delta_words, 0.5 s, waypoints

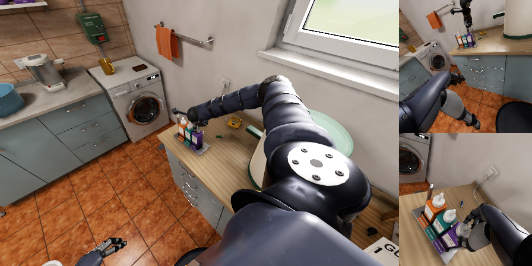R -14 615 607, -7 100 3, 31 0 95, 19, tips 15 23 124, 15 70 126, 6 43 74, -10 40 66, -22 39 59. L -262 630 19, 33 94 7, -7 10 -99, 96, tips 15 12 123, 21 -106 124, 4 -106 125, -13 -107 122, -28 -104 102. Base. Head -44 47. Camera 776, 0 73 68, 100 0 0

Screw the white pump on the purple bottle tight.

R right 0 close 17t501511498i501489498m500500498r500500498l501500498 L right 0 B500500500
